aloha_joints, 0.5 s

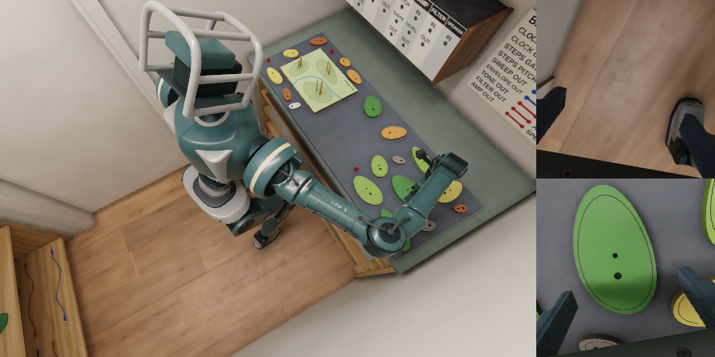R joints 104 84 -110 86 -88 82 -81, 404 -552 862, 3 0 -100, 99 -15 3, 98. L joints 20 35 -115 48 -149 10 -101, 153 362 340, 0 1 -100, 0 -100 -1, 110. Torso joints 322. Base. Camera -138 -457 1773, 21 32 -92, 71 -70 -8
[0.356, 0.611, -2.003, 0.832, -2.594, 0.174, -1.760, 1.00, 1.818, 1.474, -1.927, 1.494, -1.541, 1.433, -1.410, 0.89, 0.322, 0.000, 0.000, 0.000]

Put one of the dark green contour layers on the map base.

[0.356, 0.610, -2.004, 0.832, -2.593, 0.174, -1.761, 1.00, 1.793, 1.466, -1.938, 1.497, -1.536, 1.409, -1.408, 0.89, 0.322, 0.000, 0.000, 0.000]
